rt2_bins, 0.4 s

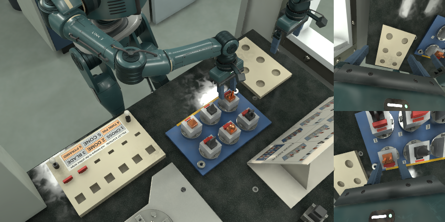R 521 61 87, 20 -3 -98, -13 -99 1, 44. L 562 302 184, 0 0 -100, -8 -100 0, 110. Base. Camera 887 -568 1085, -39 36 -85, 71 71 -2

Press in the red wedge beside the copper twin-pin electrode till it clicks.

0 129 128 127 128 128 128 246 128 128 128 128 128 128 0 128 128 128
